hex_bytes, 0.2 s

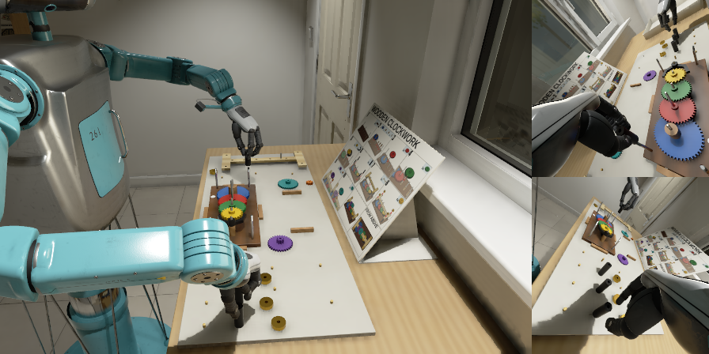R -48 488 471, 0 100 0, 44 0 90, 17, tips 15 25 124, 16 69 125, 7 44 74. L -60 423 995, 3 100 -2, -81 4 59, 8, tips 14 -35 124, 24 -57 126, 5 -58 124. Base. Camera 564, 0 45 89, 100 1 0

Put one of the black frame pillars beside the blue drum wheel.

800800800800800800D3E8008008008008008008008008007DE81B813800800800FFF800800800800800800800800800800800800
